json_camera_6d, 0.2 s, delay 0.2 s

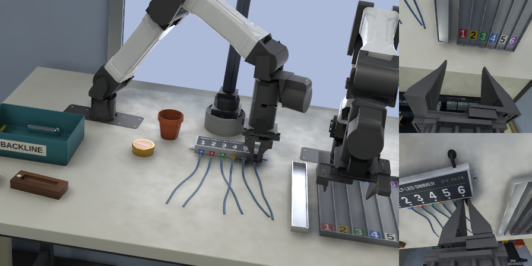R 128 56 1523, -13 94 31, 99 15 -7, 9. L 274 105 1238, -9 88 47, 98 17 -14, 75. Camera 750, 10 -88 -46
{"right": {"position": [0.128, 0.056, 1.523], "rotation": [0.112, -0.296, 0.949, 0.986, 0.154, -0.068], "gripper": 0.009}, "left": {"position": [0.274, 0.105, 1.238], "rotation": [0.200, -0.451, 0.870, 0.976, 0.171, -0.136], "gripper": 0.075}}

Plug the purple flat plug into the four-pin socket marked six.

{"right": {"position": [0.127, 0.056, 1.523], "rotation": [0.110, -0.292, 0.950, 0.986, 0.155, -0.066], "gripper": 0.021}, "left": {"position": [0.274, 0.105, 1.238], "rotation": [0.201, -0.451, 0.870, 0.976, 0.171, -0.137], "gripper": 0.075}}
